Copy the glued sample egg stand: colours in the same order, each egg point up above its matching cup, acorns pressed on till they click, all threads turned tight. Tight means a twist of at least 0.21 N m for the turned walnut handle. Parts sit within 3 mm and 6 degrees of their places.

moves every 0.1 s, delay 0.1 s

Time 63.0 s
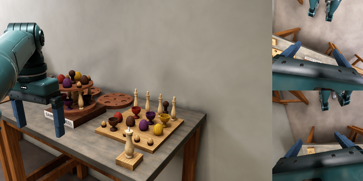C519 R443567369500600500408500538110e455525295 L382548408501600500407501537110e310511394

hold
R500499500 L500499500
R500495500e500495500 L500495500e500495500
R500489500e500489500 L500489500e500489500
R500484500e500483500 L500484500e500483500
R500480500e500480500 L500480500e500480500
R500476500e499478500 L500476500e501478500
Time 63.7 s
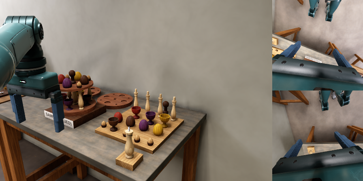C519 R443561369500600500408500538110e455519295 L382543408501600500407501537110e310505394

R500473500e499477501 L500473500e502479499
R500476500e499478501 L500476500e501479500
R500479500e500479500 L500479500e500479500
R500480500e500479500 L500480500e500479500
R500479500e500479500 L500479500e500479500
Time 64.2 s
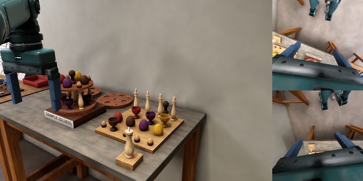C519 R443548369500600500408500538110e454507295 L382530408501600500407501538110e310493394

R500480500e500480500 L500480500e500479500
R500480500e500480500 L500480500e500480500
R500480500e500480500 L500480500e500480500
R500479500e500479500 L500479500e500480500
R500480500e500480500 L500480500e500479500
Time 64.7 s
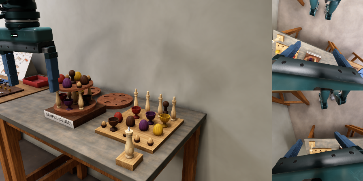C519 R443537369500600500408500538110e454496295 L382519408501600500407501538110e310482394

R500480500e500480500 L500480500e500479500
R500480500e500480500 L500479500e500479500
R500480500e500480500 L500479500e500480500
R500480500e500480500 L500480500e500480500
R500481500e500480500 L500482500e499480501
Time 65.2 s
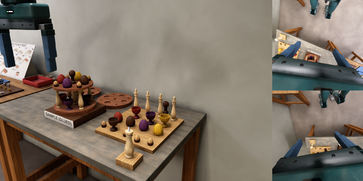C519 R443526369500600500408500538110e454485295 L382508408501600500407501538110e310471394

R500480500e500479500 L500481500e500479501
R500480500e500479500 L500480500e500479500
R500480500e500479500 L500479500e500479500
R500482500e501480500 L500482500e499479500
R500486500e502482499 L500486500e498480501
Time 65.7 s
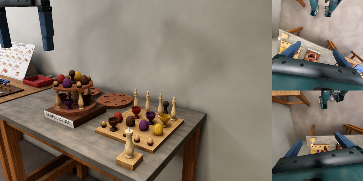C519 R443515369500600500408500538110e454474295 L382497408501600500407501538110e310460394

R500491500e502488499 L500491500e499487501
hold
hold
hold
hold
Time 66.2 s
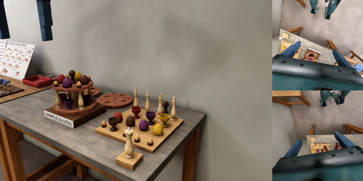C519 R443512369500600500408500538110e455471295 L382494408501600500407501537110e310457394

B500500499
B503501495
B508501486
B514502476
B520503467
B526503459
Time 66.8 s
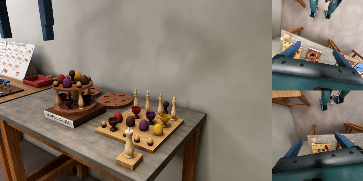C519 R446512368500600500410500543110e454471294 L387494410501600500409501542110e316457402

B530503450
B534504443
B538504437
B541504430
B544504425
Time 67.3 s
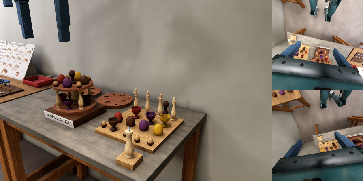C519 R458512363500600500420500560110e450471289 L409494417501600500420501560110e339457424

B546504422
B548504420
B549504419
B549504418
B548504419
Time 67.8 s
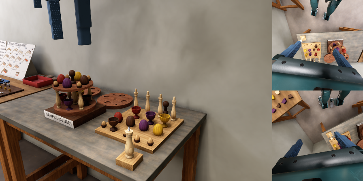C519 R473512353500600500442500581110e444471284 L442494419500600500441501581110e378457446

B546504421
B545504424
B543504428
B540504433
B536504439
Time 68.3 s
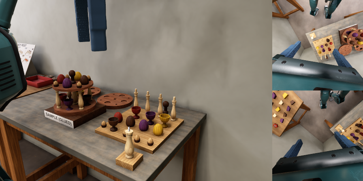C519 R484512339500600500467500594110e437471281 L473494411500600500466500594110e418457455

B531504447
B527504455
B522503463
B517502471
B512502480
